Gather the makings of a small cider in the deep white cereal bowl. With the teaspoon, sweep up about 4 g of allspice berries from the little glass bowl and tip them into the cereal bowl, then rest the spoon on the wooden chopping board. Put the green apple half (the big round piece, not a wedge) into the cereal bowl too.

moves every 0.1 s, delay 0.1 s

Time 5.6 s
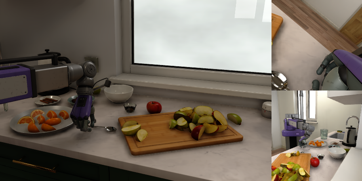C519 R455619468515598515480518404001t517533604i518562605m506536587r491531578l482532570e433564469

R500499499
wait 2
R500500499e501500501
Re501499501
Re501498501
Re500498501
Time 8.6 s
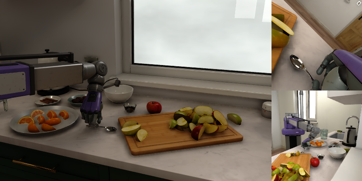C519 R460621479504600506484506401001t517533604i518562605m506536587r491531578l482532570e442566485

R500505499498500503500
R500505499498500502500
R500504499
R500503499499499501500
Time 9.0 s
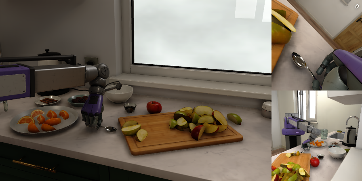C519 R460623479501600503484503401001t517533604i518562605m506536587r491531578l482532570e444569486

R500502499
R500502499
hold
R499501499
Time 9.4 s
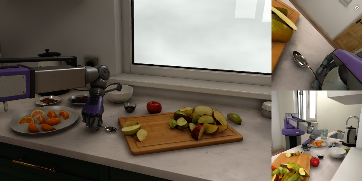C519 R460624479500600502485502401001t517533604i518562605m506536587r491531578l482532570e444570487

R499501499
R499502499
R500499499
hold
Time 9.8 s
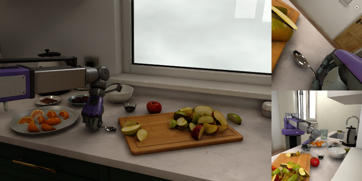C519 R460625479500600502485502401001t517533604i519562604m506536587r491531578l482532570e444570487

hold
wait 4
R500499501
R500499502
R500499502i499501501
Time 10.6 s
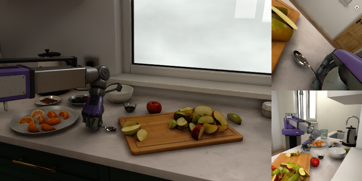C519 R460624479500600502485502401001t517533604i518562604m506536587r491531578l482532570e444570487

hold
hold
R499500499t500502500i500498500
Rt500505500i501495499
hold
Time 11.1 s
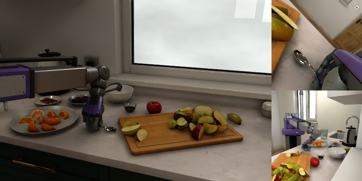C519 R460624480500600502485502401000t517534604i518562605m506536587r491531578l482532570e444570488

R500499499i501495499
Ri501495499
R500499499t500498499i500499499
Rt501500499i500499499m500499497r500499497l501500498
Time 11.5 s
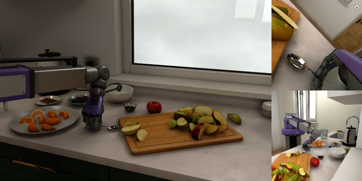C519 R460624480500600502485502401000t517537604i520556604m506536587r491531578l482532570e444570487

Rt501502498i500498498m500498496r500499496l501500497
Rt500503499m500498496r500499496l501499497
R500500499m500498496r500499496l501500497
Rm500499496r500499496l501500497
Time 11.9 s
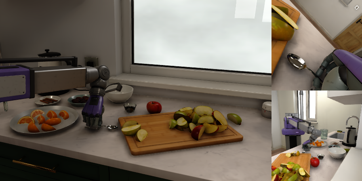C519 R460624480500600502485502401000t518537603i519556603m506534583r492530575l482531567e444570488

Ri500498499
Rm500500498r500500497
hold
R499500499
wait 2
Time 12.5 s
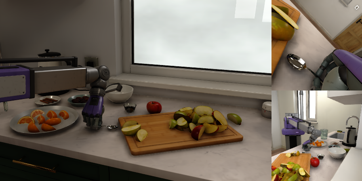C519 R460625480500600502485502401000t518538603i519556603m507534579r492530571l482531564e444571488

R500499499
hold
hold
R500498499t500503498i501495498m500500499r500500498l501500499
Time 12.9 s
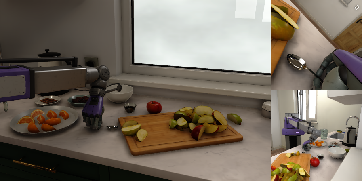C519 R460625480500600502485502401000t518538603i519556603m507534579r492530571l482531564e444571488

R500496499t500505497i501494497m500499496r500499496l501500497
R500491499501499499500m500499496r500499496l501500496
R501486500502498497500t501506497i501494497m500499496r500499496l501500496
R502480501504495495500m500499496r500500496
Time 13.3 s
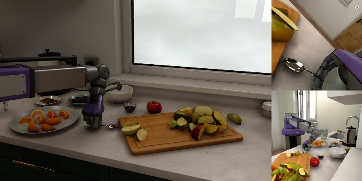C519 R460623480501600503486503401000t517538603i519555603m507533575r492529568l483531560e444569487

R503476503506493493500m500499496l501500498
R503478503506493493500
R503482502505495494500m500500498r500500497
R502490501503497496500
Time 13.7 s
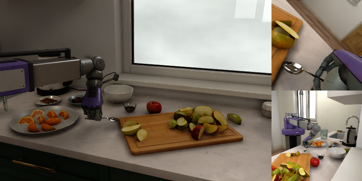C519 R462615482508599510494510401000t517538604i519554603m507532571r492529565l483531557e440562485

hold
hold
hold
R501498500499497500500
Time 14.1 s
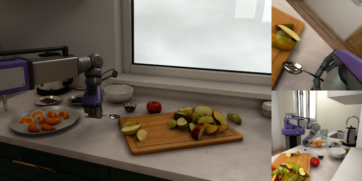C519 R462614482510599512496512401000t517538604i519554603m507532570r493528564l483531557e438559484

R504496502497493501500
R507494505495488501500
R510493508493485501500
R512492509492483501500
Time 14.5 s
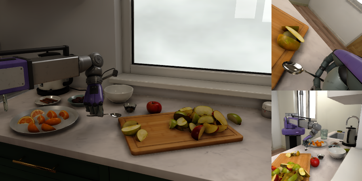C519 R464612484508599507510506401000t517538604i519554603m507532570r493528564l483531557e439559488

R512492510491482502500
R512492510490481502500
R511493510490481502500
R512493509490481501500
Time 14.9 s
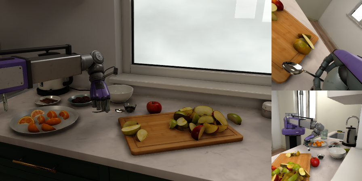C519 R469609488504600496534495406000t517538604i519554603m507532570r493528564l483531557e439559494

R511492509490482501500
R511492509490482501500
R511492510490482502500
R511493509489482502500
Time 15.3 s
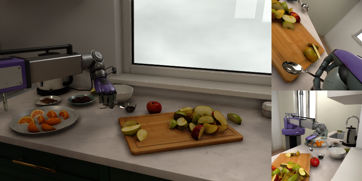C519 R473607491505599485552485416000t517538604i519554603m507532570r493528564l483531557e438560498

R511493509488482502500
R511493509488482501500
R510493509489483501500
R510493510489483501500
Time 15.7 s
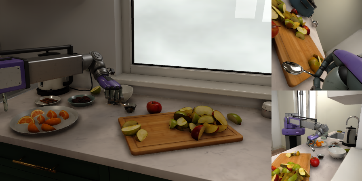C519 R477605494507595471571475434000t517538604i519554603m507532570r493528564l483531557e438561503

R510493509488483502500
R510493509487483502500
R510494509487483502500
R510494509487483501500
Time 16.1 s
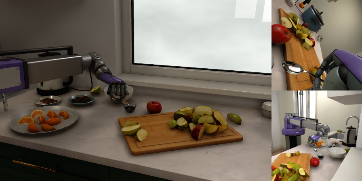C519 R482602498513590458584468456000t517538604i519554603m507532570r493528564l483531557e436563506

R510494509487483501500
R509493509487484501500
R509493509487484502500
R509493508487484502500
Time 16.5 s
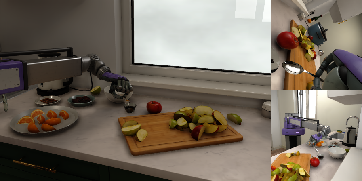C519 R486600502521582446591464481000t517538604i519554603m507532570r493528564l483531557e435565509

R509494508486484501500
R509494508486485501500
R509494509486485501500
R510494508486485501500
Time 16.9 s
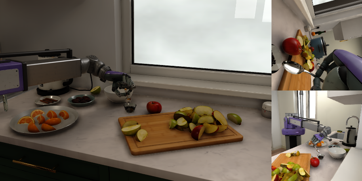C519 R490597505533570436593465510000t517538604i519554603m507532570r493528564l483531557e434567510

R509494508485485501500
R509494507485485501500
R509494508485485501500
R509494507486486500500
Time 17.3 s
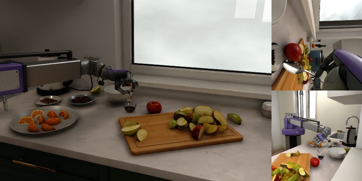C519 R494595508544559432590470532000t517538604i519554603m507532570r493528564l483531557e434568510

R509494507486487500500
R507495505488489500500
R505496503491492501500
R502497501496495500500
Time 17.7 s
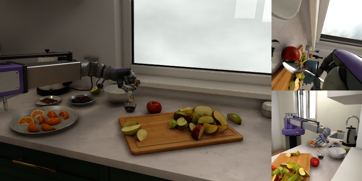C519 R497593511554546430584478550000t517538604i519554603m507532570r493528564l483531557e434569509

R501498500499498500500
hold
hold
R499502499499500499500
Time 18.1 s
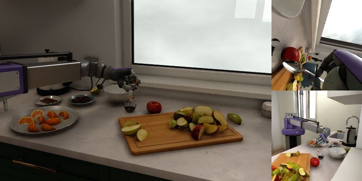C519 R498593512556545431582479553000t517538604i519554603m507532570r493528564l483531557e434569508

R499507500498499497500
R499514502495498494500
R499519503493498492500
R498521503493499493500
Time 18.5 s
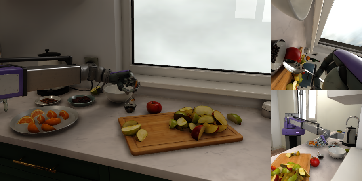C519 R498597513560537429580477556000t517538604i519554603m507532570r493528564l483531557e433577509

R498520503495500495500
R498514502501500500500
R498510502507500504500
R498505500513499507500
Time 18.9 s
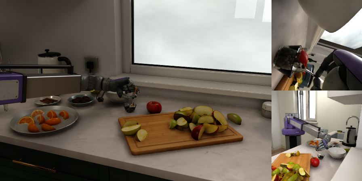C519 R498603514561534429579476557000t517538604i519554603m507532570r493528564l483531557e432584511

R499504499517499509500
R500504498519499510500
R500505497519500510500
R501505496519502509500
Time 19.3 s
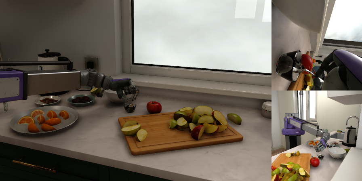C519 R497606514557555439581474552000t517538604i519554603m507532570r493528564l483531557e433579508

R501505494520503509500
R501506492520504509500
R500507491520505509500
R500507492520506509500
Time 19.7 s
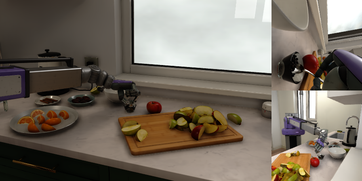C519 R497610513547575453587472542000t517538604i519554603m507532570r493528564l483531557e436574502

R500506492520506508500
R500505492520506507500t502506496i501496497
R498506493520506507500
R498506493520506507500
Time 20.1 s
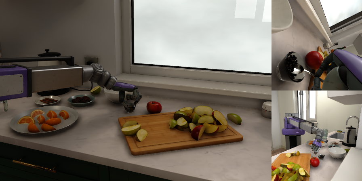C519 R497613511535589472592473527000t518539603i520555603m507532570r493528564l483531557e439571495

R498506493520507506500
R497505494520507505500
R497505494520507504500
R497505494520506504500
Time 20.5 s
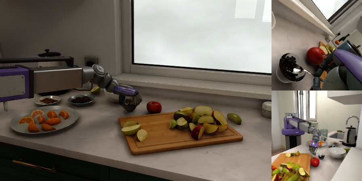C519 R496616510525597496596475510000t518539603i520555603m507532570r493528564l483531557e441571485

R498505493521505505500
R499504493521503504500
R500502493520502504500
R500498494518500503500
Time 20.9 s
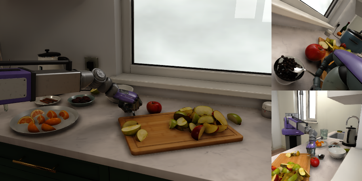C519 R495618509520596521598480499000t518539603i520555603m507532570r493528564l483531557e441573476

R501494494516500503500
R500489495515500502500
R500484497515500502500
R499476499511500502500
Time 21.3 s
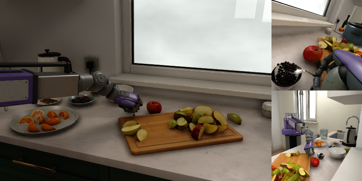C519 R495616508517591538599484496000t518539603i520555603m507532570r493528564l483531557e442572470

R499470500
R499465501501500500500
R499465502498499499500
R497471508498496499500
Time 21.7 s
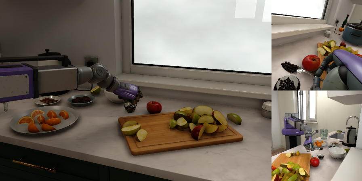C519 R495603509515589544599485495000t518539603i520555603m507532570r493528564l483531557e442562467

R495479517498493499500
R493488527498490500500
R491494534499489500500
R490499538500487500500
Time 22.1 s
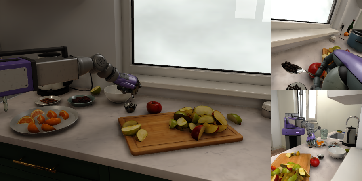C519 R493598516512590542599485505000t518539603i520555603m507532570r493528564l483531557e442558471

R489501540500486499500t501505498i501494497
R488502542500486499500
R488502542500486500500
R489501538500487500500
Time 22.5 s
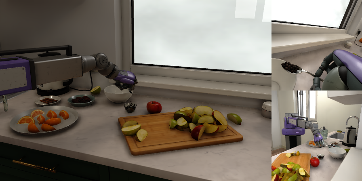C519 R488599532505590543596484522000t518539603i520554603m507532570r493528564l483531557e443558480

R491500533500489500500
R493500523500492500500
R495500515501495500500
R497499507501497500500
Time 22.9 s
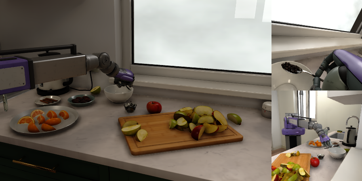C519 R485599544499590543592484535000t518539603i520554603m507532570r493528564l483531557e445559489

hold
hold
hold
hold
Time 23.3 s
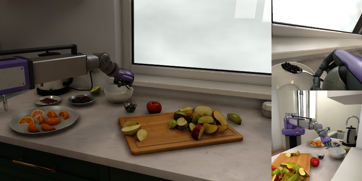C519 R484599545499590543592484536000t518539603i520554603m507532570r493528564l483531557e445559491

hold
hold
R501499500498498498500
R502500501496496496500
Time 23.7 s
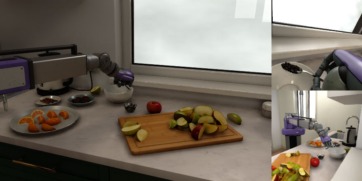C519 R485600545499590543592484536000t518539603i520554603m507532570r493528564l483531557e445559490

R505502503492493493500
R506503505489491491500
R507503507487489489500
R506503508487489488500
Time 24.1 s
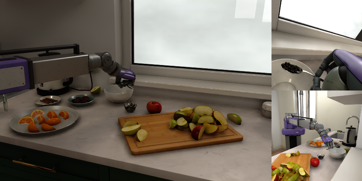C519 R487601547504594533586480547000t518539603i520554603m507532570r493528564l483531557e447559493

R506503509487488488500
R505503509487489488500
R503502508487491487500
R500500507487494486500
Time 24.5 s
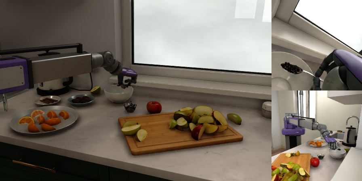C519 R489603550515597518574477563000t518539603i520554603m507532570r493528564l483531557e448559500

R497498506487497485500
R495497504487499485500t500504498i501496497
R494497503487500484500t500503499m500500502r499501500l501500502
R493498504486501484500t500503499m500501504r499501502l501500504
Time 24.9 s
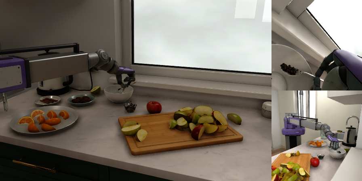C519 R489603552534594502567474570000t518539603i520554603m507532570r493528564l483531557e443560507

R492497505486501483500
R492497505487501483500t500505498i501495496m500500501r500500499l500500502
R492496504487501483500
R493496504487501483500i501494496m500500497r500500497l501500499
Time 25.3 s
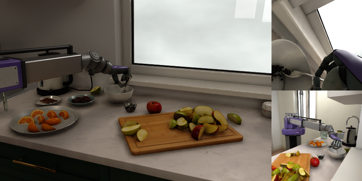C519 R487602553554583486562473574000t518540603i520554603m507533574r492529567l483531559e434563514

R492496505486501483500
R492496505487501484500
R492494504487501485500
R494491502488501486500m500499499r499500498l500500499
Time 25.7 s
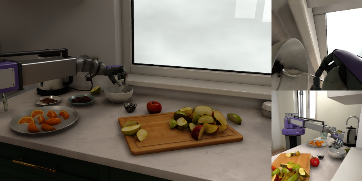C519 R485600555570566472557473578000t518540603i520554603m507533571r492529565l483531558e426568521

R496481499490501488500
R499472494493501491500
R502467486495502494500
R505469479496504495500
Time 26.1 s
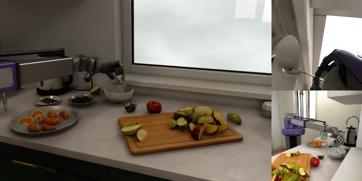C519 R484592554578552464554474580000t518540603i520554603m507532570r492529564l482531557e421568525

R509476469497507496500
R513483462498511497500
R516491454498514498500
R517498451498515499500
